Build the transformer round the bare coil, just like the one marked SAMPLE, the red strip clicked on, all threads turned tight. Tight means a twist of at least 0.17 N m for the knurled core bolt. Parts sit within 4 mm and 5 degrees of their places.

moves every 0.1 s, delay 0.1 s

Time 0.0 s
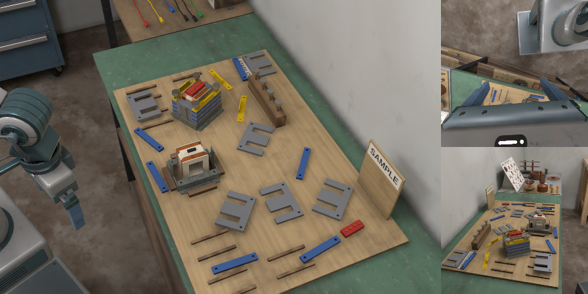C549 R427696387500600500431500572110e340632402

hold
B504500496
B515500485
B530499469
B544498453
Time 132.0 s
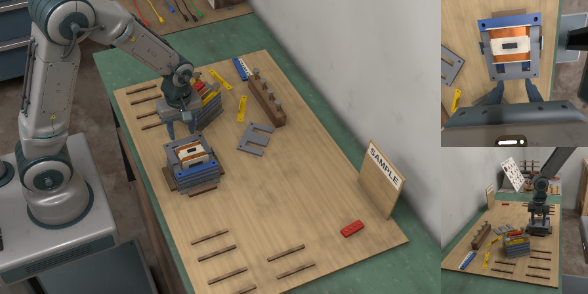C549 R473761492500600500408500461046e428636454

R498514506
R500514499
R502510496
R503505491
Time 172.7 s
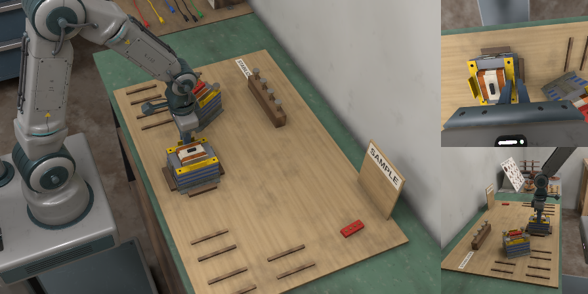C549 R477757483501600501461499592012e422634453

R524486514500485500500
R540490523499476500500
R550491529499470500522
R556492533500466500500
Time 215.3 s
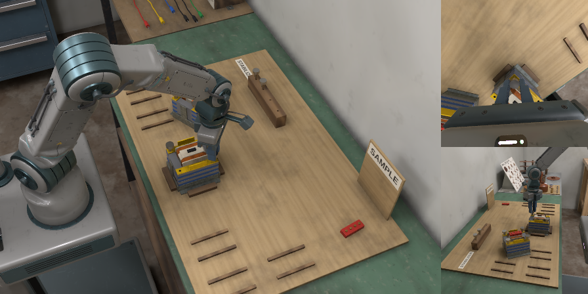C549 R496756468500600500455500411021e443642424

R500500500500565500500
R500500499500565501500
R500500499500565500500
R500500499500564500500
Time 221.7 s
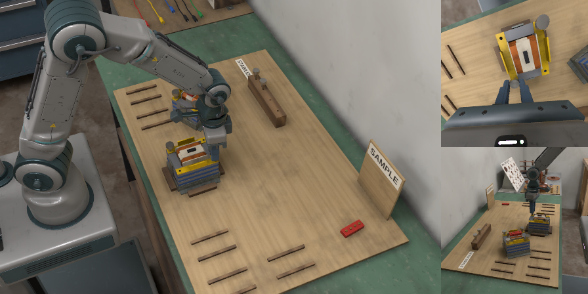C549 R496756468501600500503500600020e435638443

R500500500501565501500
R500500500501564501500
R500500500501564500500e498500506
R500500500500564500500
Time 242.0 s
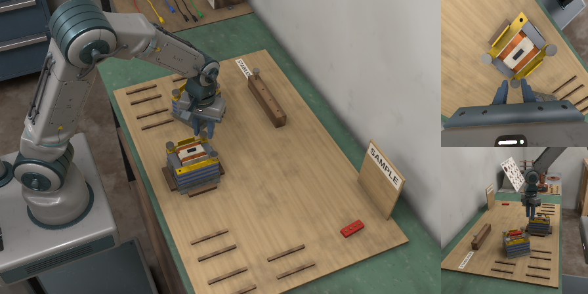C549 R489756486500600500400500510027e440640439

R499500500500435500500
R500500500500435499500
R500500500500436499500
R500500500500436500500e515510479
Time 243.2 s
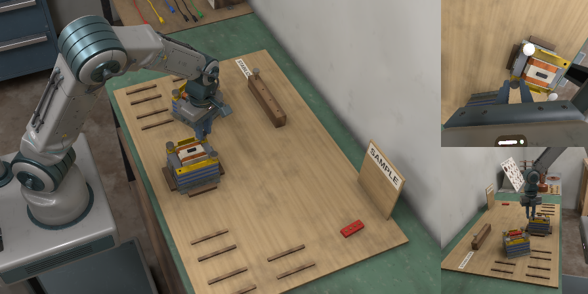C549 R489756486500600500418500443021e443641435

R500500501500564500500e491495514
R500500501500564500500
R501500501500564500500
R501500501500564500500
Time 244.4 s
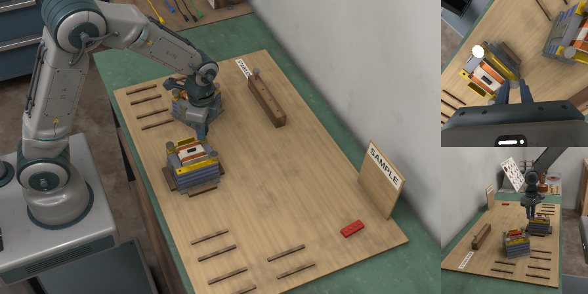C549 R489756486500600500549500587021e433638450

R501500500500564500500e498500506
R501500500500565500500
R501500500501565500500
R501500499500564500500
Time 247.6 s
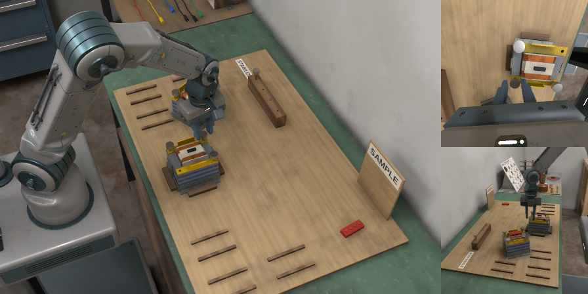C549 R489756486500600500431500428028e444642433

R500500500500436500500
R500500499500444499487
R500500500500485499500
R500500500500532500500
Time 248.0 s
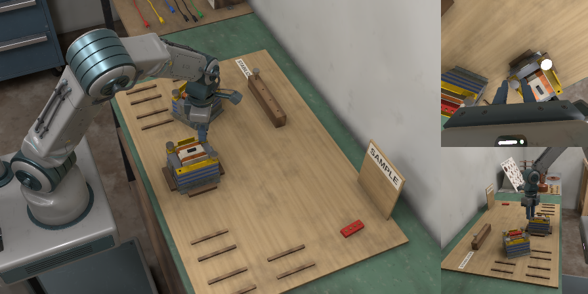C549 R489756486500600500489500401021e448645427

R500500500500559501500e488491517
R500500500500565501500
R500500501500565500492
R500500501500564500500
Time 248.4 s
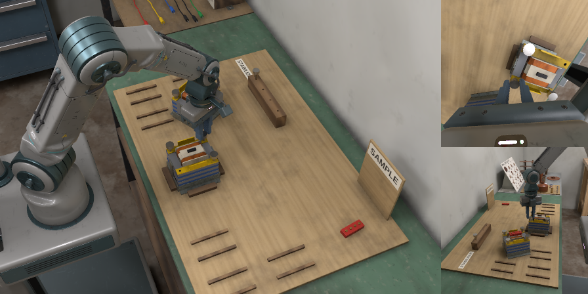C549 R489756486500600500418500443021e443641435

R500500501500564500500
R500500501500564500500
R501500501500564500500
R501500501500564500500
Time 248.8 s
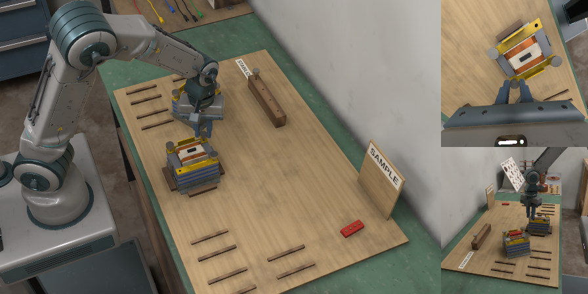C549 R489756486500600500404500528021e438639441

R501500501500564500500e495498510
R501500501500564500500
R501500501501565500500
R501500500501565500500
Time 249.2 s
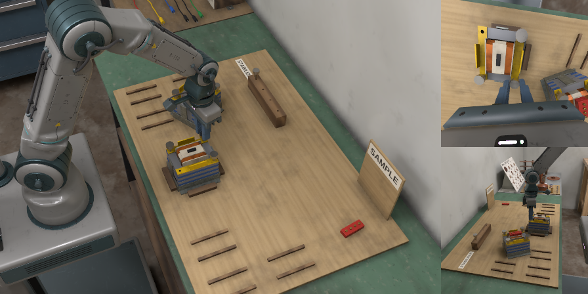C549 R489756486500600500463500593021e436638446

R502500500501564500500
R502500500500564500500
R502500500500564500500
R501500500500564500500
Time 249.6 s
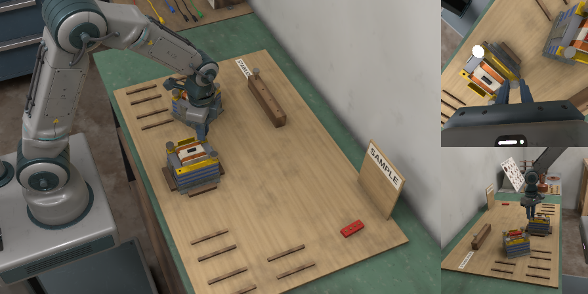C549 R489756486500600500549500587021e434638450

R501500500500564500500
R501500500500565500500
R501500500500565500500
R501500499500564500500e497500505
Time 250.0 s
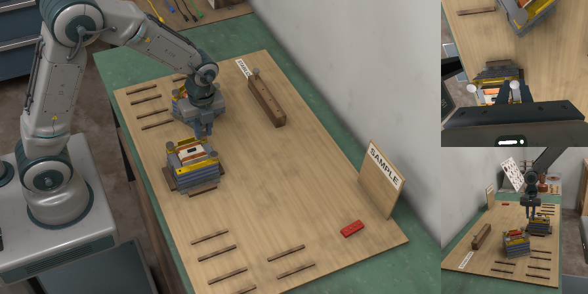C549 R489756486500600500599500515021e432637454

R501500499500564500500
R501500499500560500500
R500500499500539500500
R500500499500516500500
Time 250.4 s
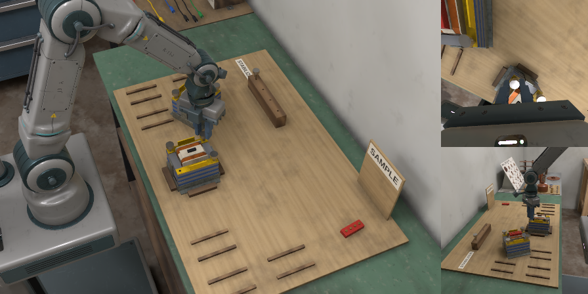C549 R489756486500600500582500442021e430638456

hold
hold
R500500499500475500510
R500500499500450500507
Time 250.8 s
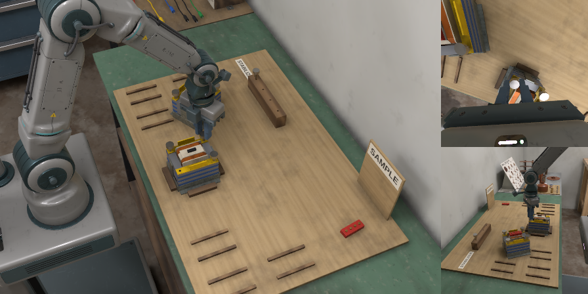C549 R489756486500600500586500449022e430637456

R500499499500436500500
R500499500500436500500
R500500501500436500500
R500500500500436500500
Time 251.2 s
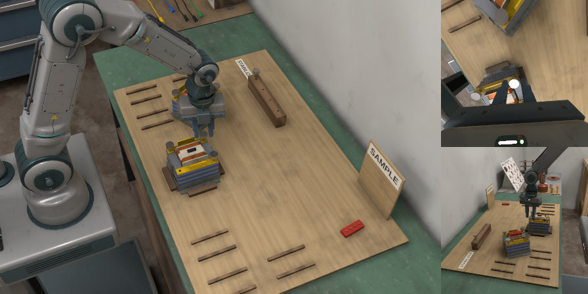C549 R489756486500600500594500534028e432638453

R500500500500435500500
R500500500500435499500
R500500500500436499500e507501489
R500500500500436500500
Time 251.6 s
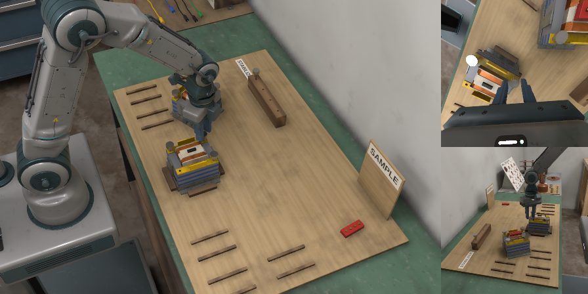C549 R489756486501600500531500595028e434638449

R500500500500436500500
R500501500500436500500
R500500500500436499500
R500500500500436500500
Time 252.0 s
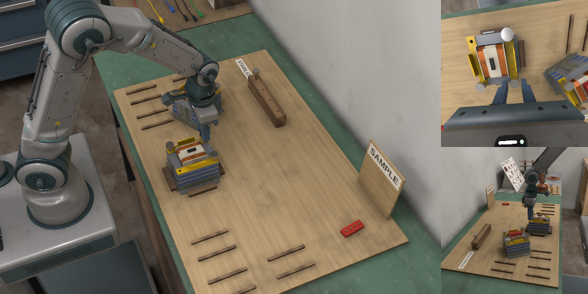C549 R489756486500600500445500584028e437638445

R500500500500435500500
R500500500500435500500e508504486
R500500500500436499500
R500500500500436499500
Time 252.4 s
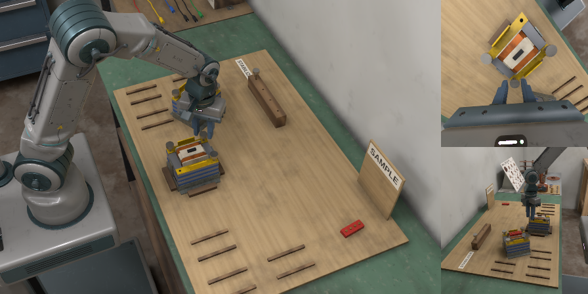C549 R489756486500600500400500509028e439640440

R499500500500436500500
R500500500500436500500e512506481
R500500500500436500500
R500500500500436499500
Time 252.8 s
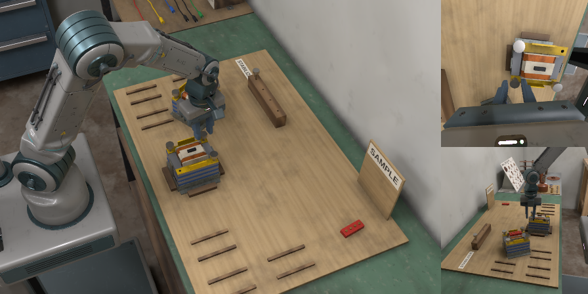C549 R489756486500600500431500428028e444642433

R500500500500436499500
R500499500500444500487
R500500500500486500500
R500500500500532500500
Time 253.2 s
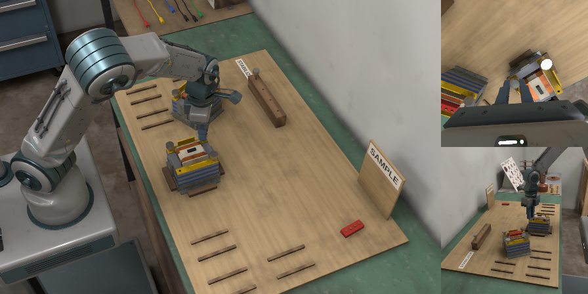C549 R489756486500600500489500401020e448645427

R500500500500559500500
R500500500500565500492
R500500500500565500500e489493517
R501500500500564500500
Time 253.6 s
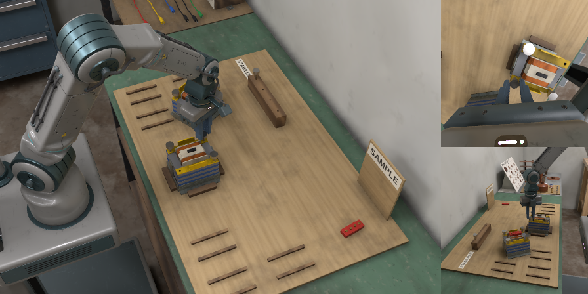C549 R489756486500600500418500443020e442641435

R501500500500564501500
R501500500500564500500
R501500500500565500500
R501500500500565500500
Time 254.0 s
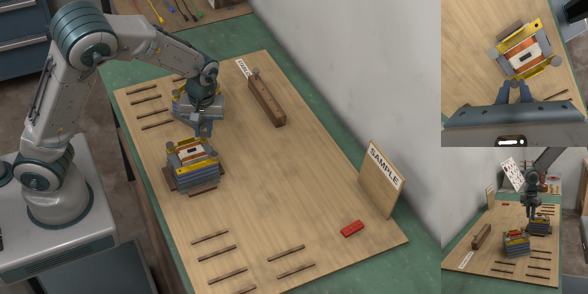C549 R489756486500600500404500528020e439639441

R501500500500564500500
R501500500500564500500
R501500500500564500500
R501500500500564500500
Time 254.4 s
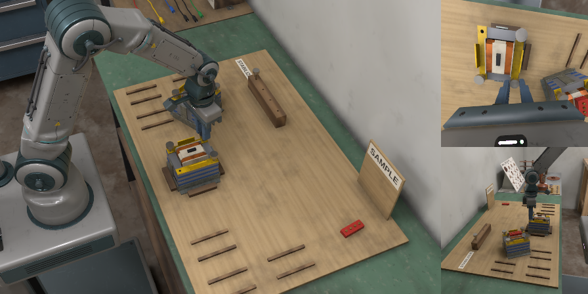C549 R489756486500600500463500593020e436638446

R501500500500564500500
R501500500500564500500
R501500500500565500500e497500506
R501500500500565500500
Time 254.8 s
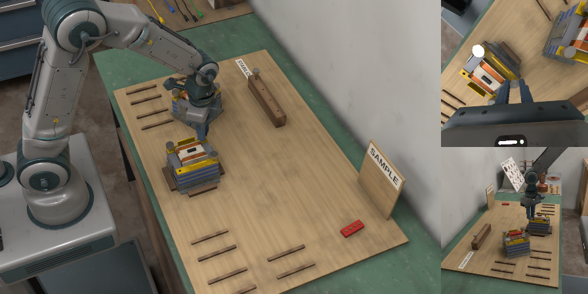C549 R489756486500600500549500587020e434638450

R501500500500564500500
R501500500500564500500
R501500500500564500500
R501500500500564500500
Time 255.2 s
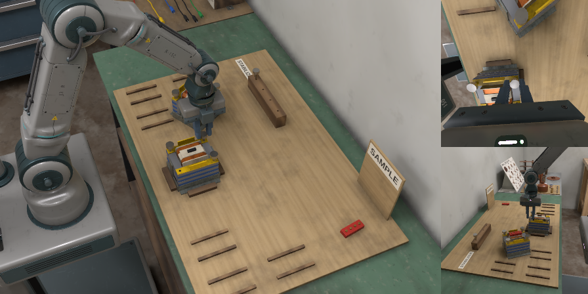C549 R489756486500600500599500516020e432638453

R501500500500564500500
R501500500500560500500
R501500500500540500500
hold
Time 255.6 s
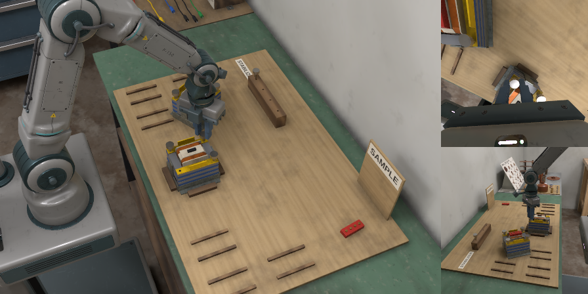C549 R489756486500600500582500442020e430638457

R501500500500503500500
hold
hold
R501500500500499500510
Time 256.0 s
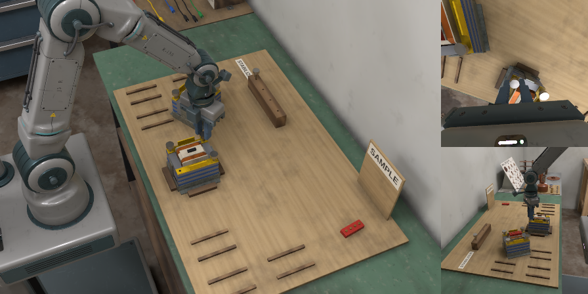C549 R489756486500600500580500439020e430638457

R501500500500499500509
hold
R499500500
R499496500
R500488501500499500500
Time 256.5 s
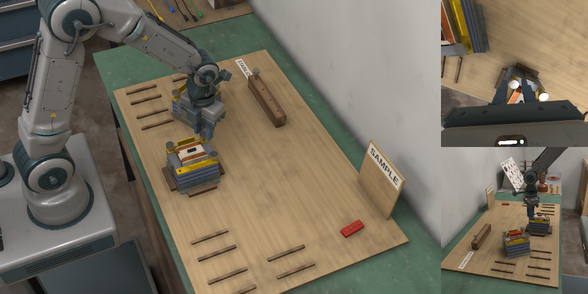C549 R489756486500600500580500440029e430637457

R504484507500492500500
R509487516500482500500
R516493529500470500500
R523496540500458500500
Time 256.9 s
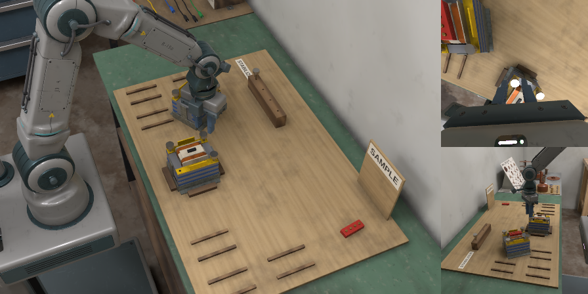C549 R491750490500600500589500454029e431638457

R527496548500449500505e531516515
R528497552500445500500
R529496552501444500500
R529496553501444499500
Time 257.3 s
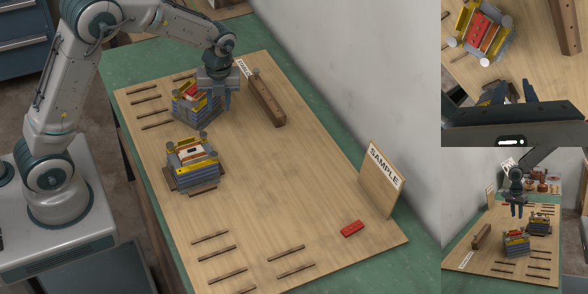C549 R502749510500600499597500523034e444646464

R529496552501444499500
R528497552500444499500
R529500552500444500500
R529505553501444500500
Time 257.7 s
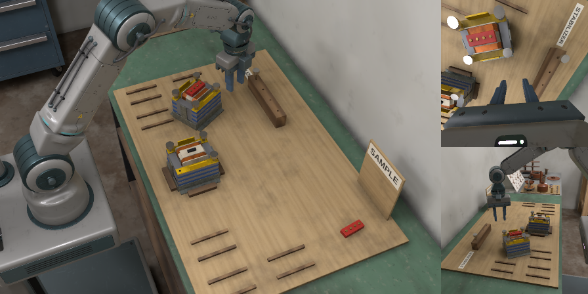C549 R513747531500600499553501585034e457659473

R528510551501447500500
R526513547501450499500
R522512538501459499500
R515509527501472499500
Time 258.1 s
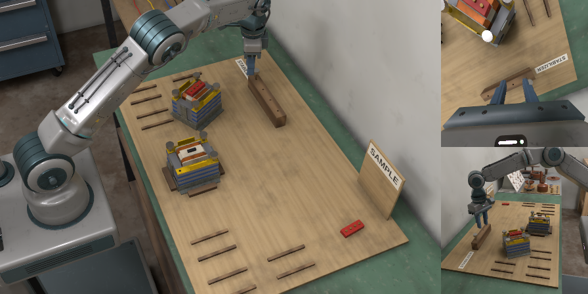C549 R524751550499600500483500598034e468680486

R508504515501484499500
R503501506
hold
hold
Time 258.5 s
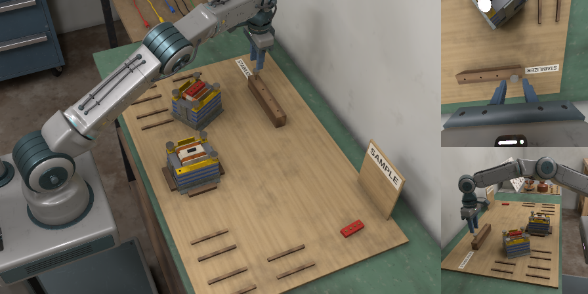C549 R527753556500600500463500593034e469686489

R500508500
R500515500
R500518500
R500514500
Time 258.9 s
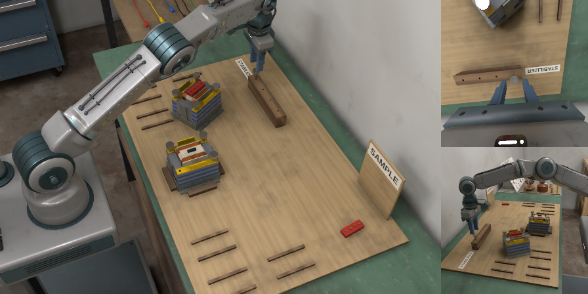C549 R527757556500600500464500593034e470687489

R500509500
R500506499
hold
hold
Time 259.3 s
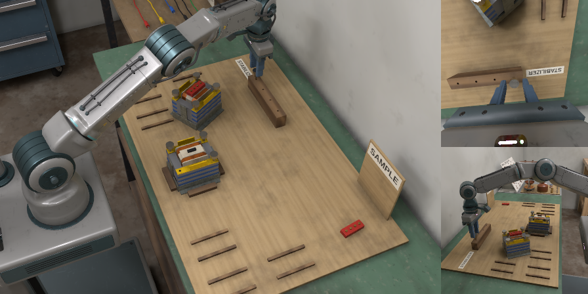C549 R527761556500600500464500593034e470687489

hold
R500499500500500500479
hold
hold
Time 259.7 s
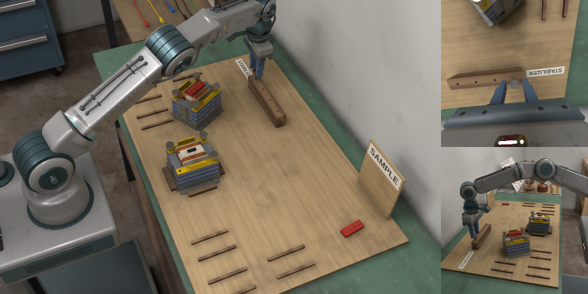C549 R527761556500600500464500593021e470687489

hold
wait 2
R500490500500500500490
R500478500
R500460500e497493498
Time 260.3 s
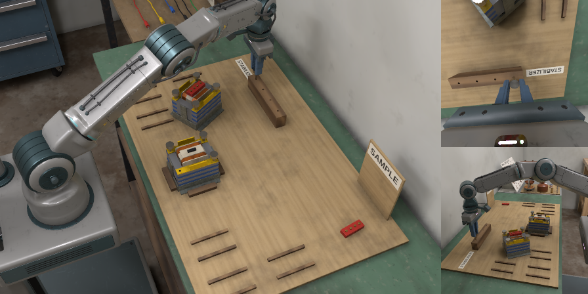C549 R527757556500600500464500593020e470686489

R499451498500498500500
R494454488500491500500
R488464476500482500500
R481477460500470500500
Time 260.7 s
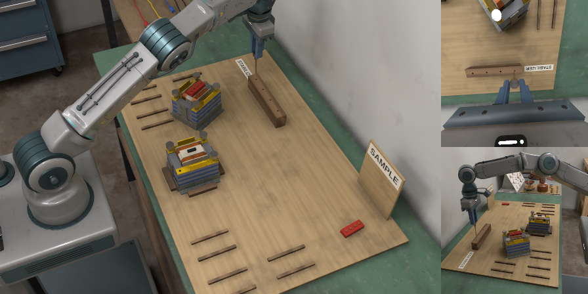C549 R525740551501600500453500588020e467677484

R475486449500461500500
R470490441499455500500
R468490438499452500500
R468491437499451500500e476461442
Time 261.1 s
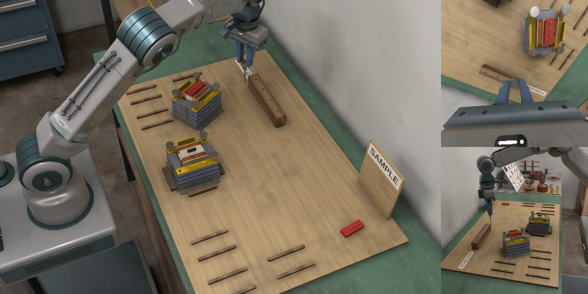C549 R514735529501600500411500546020e460656461

R469493436500451500500
R469496436500452500500
R469498437499451500500
R469500437499451500500
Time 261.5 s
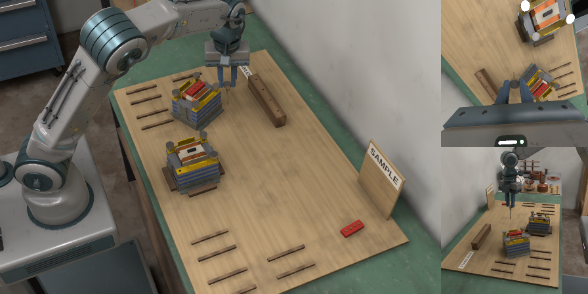C549 R502733504501600501402501480020e447643440

R470501437499451501500
R472501441499455501500e456483472
R474501446499458500500
R476501451499462500500e451485499
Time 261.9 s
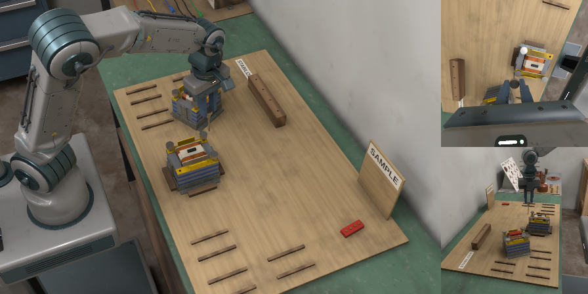C549 R490733480501600500434500425020e428636429

R478502455500465501500e451486514
R481504459500468501500
R485507466500474500500
R489508475499481500500
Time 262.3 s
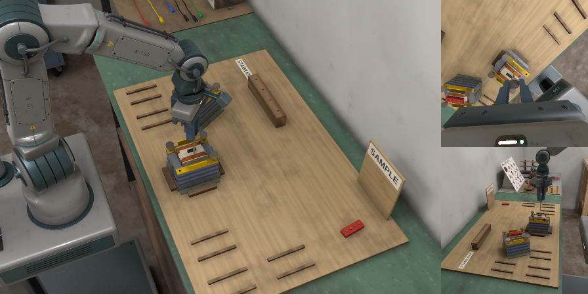C549 R482734463500600501472501404020e410631438

R493506487499488500500
R497503494
hold
hold
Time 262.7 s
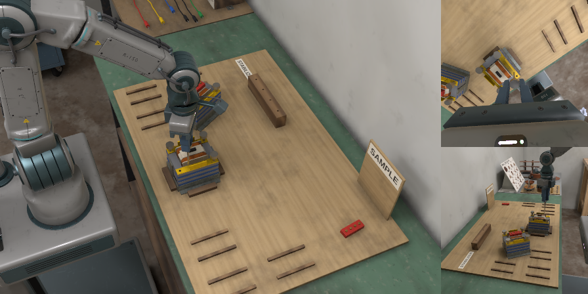C549 R480736460500600500482500402020e407631443

R489505498
R480510496
R482511498
R493509499
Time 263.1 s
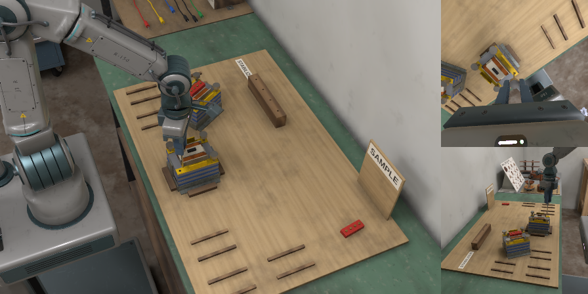C549 R474739459500600500482500402020e402631451

R500508499
R500506500
R500505500
R500504500
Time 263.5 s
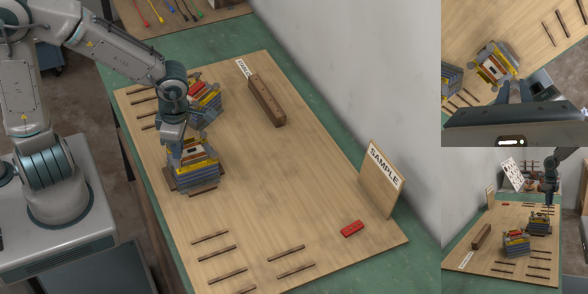C549 R474742459500600500482500402020e404631447

hold
hold
hold
hold
